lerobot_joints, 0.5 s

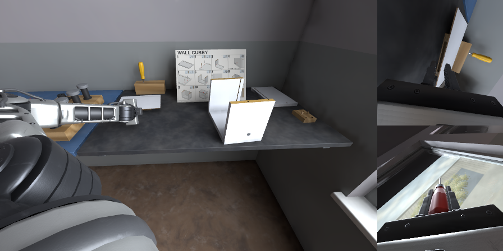R joints -14 12 7 107 59 87 151, 282 -455 941, -4 -71 70, -46 -61 -65, 27. L joints 105 101 -130 91 9 -40 8, 377 722 833, 53 71 -46, 27 37 89, 20. Torso joints 323. Base. Head 46 35. Camera 101 63 1213, 57 58 -58, 71 -70 0
{"right_j1.pos": -13.5, "right_j2.pos": 12.5, "right_j3.pos": 6.8, "right_j4.pos": 107.3, "right_j5.pos": 59.4, "right_j6.pos": 86.8, "right_j7.pos": 151.3, "right_grip.pos": 24, "left_j1.pos": 104.7, "left_j2.pos": 101.1, "left_j3.pos": -130.0, "left_j4.pos": 91.1, "left_j5.pos": 9.3, "left_j6.pos": -40.3, "left_j7.pos": 7.9, "left_grip.pos": 19, "t1.pos": 323.5, "forward.pos": 0.0, "left.pos": 0.0, "turn_left.pos": 0.0, "pan.pos": 45.5, "tilt.pos": 35.3}

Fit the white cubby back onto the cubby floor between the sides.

{"right_j1.pos": -13.5, "right_j2.pos": 12.5, "right_j3.pos": 6.8, "right_j4.pos": 107.1, "right_j5.pos": 59.3, "right_j6.pos": 86.9, "right_j7.pos": 151.5, "right_grip.pos": 15, "left_j1.pos": 98.6, "left_j2.pos": 91.5, "left_j3.pos": -131.4, "left_j4.pos": 77.6, "left_j5.pos": 5.3, "left_j6.pos": -32.9, "left_j7.pos": 20.8, "left_grip.pos": 19, "t1.pos": 324.6, "forward.pos": 0.1, "left.pos": 0.1, "turn_left.pos": 0.0, "pan.pos": 45.5, "tilt.pos": 35.3}
